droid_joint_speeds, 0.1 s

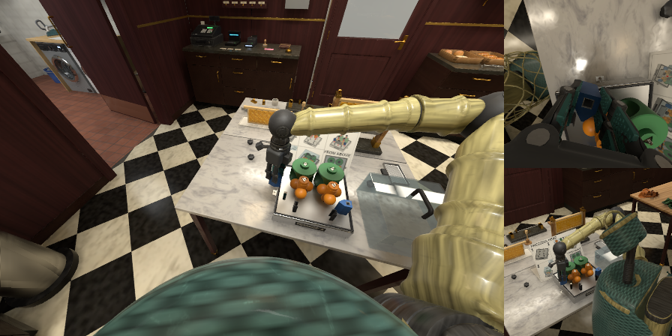R joints 108 50 73 129 96 80 31, 564 -143 187, 1 0 -100, 72 -70 0, 31. Torso joints 630. Base. Camera 130 -8 698, 68 -7 -73, -10 -100 0

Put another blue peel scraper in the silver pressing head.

[0.09, 0.34, -0.02, 0.25, 0.02, 0.11, -1.17, 1.00, -0.001, 0.000, 0.000, 0.00]
